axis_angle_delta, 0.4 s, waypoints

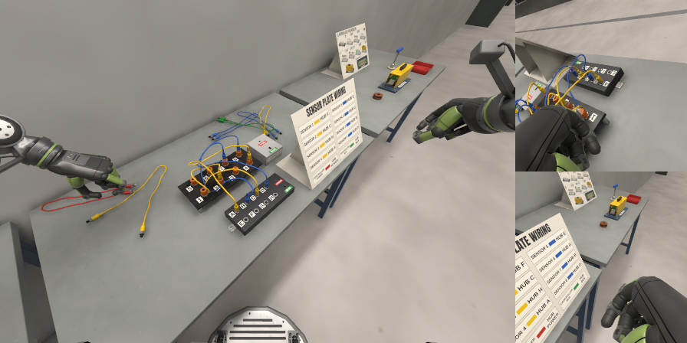R 467 -359 342, 29 36 -88, 77 -63 0, 11, tips 17 29 106, 17 65 108, 6 44 74, -10 40 66, -22 39 60. L 394 390 194, -8 -1 -100, -23 97 1, 13, tips 17 -27 106, 17 -68 108, 6 -43 74, -10 -40 66, -22 -39 59. Base. Head 0 48. Camera 98 4 620, 67 0 -74, 0 -100 0

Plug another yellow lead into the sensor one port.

right position: 0.1 -0.1 -0.1; rotation: 0.59 0.74 0.33 0.1; thumb: 0.0 0.0 0.0; index: 0.0 0.0 0.0; middle: 0.0 0.0 0.0; ring: 0.0 0.0 0.0; little: 0.0 0.0 0.0
left position: 0.1 -0.1 0.0; gripper: 1.3; thumb: 0.0 0.0 0.0; middle: 0.0 0.0 0.0; ring: 0.0 0.0 0.0; little: 0.0 0.0 0.0
base: -0.6 1.4 -0.4
head: -0.1 -0.1
